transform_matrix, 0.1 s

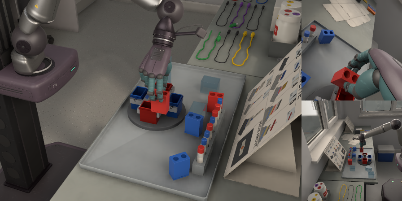R 568 -97 144, 1 -1 -100, -4 -100 0, 23, tips 14 27 124, 25 64 126, 6 65 125, -10 42 56, -22 42 51. Base. Camera 882 -968 778, -30 76 -58, 93 36 -1
matrix: 0.999 -0.040 0.012 0.568 -0.040 -0.999 -0.005 -0.097 0.012 0.005 -1.000 0.144; gripper: 0.023; thumb: 0.014 0.027 0.124; index: 0.025 0.064 0.126; middle: 0.006 0.065 0.125; ring: -0.010 0.042 0.056; little: -0.022 0.042 0.051
base: 0.000 0.000 0.000

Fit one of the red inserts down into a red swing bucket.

matrix: 1.000 0.004 -0.001 0.530 0.004 -1.000 0.000 -0.074 -0.001 0.000 -1.000 0.149; gripper: 0.008; thumb: 0.018 0.058 0.112; index: 0.021 0.045 0.119; middle: 0.005 0.049 0.118; ring: -0.010 0.042 0.057; little: -0.021 0.042 0.051
